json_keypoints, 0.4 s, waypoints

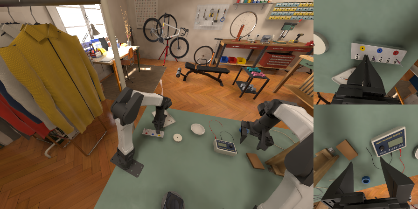R 399 -292 118, 2 1 -100, 4 100 2, 75. L 315 217 38, -1 0 -100, -21 98 0, 2. Camera -84 37 655, 69 33 -65, 43 -90 0
{"right": {"points": [396.2, -294.1, 238.2, 397.0, -339.8, 117.5, 400.6, -244.9, 119.0]}, "left": {"points": [315.7, 216.8, 157.9, 312.2, 227.9, 37.9, 316.9, 206.2, 37.9]}}

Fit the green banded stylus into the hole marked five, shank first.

{"right": {"points": [396.2, -294.0, 238.2, 397.1, -339.7, 117.5, 400.6, -244.8, 119.0]}, "left": {"points": [315.9, 216.8, 166.7, 312.2, 226.8, 46.8, 316.4, 207.3, 46.7]}}
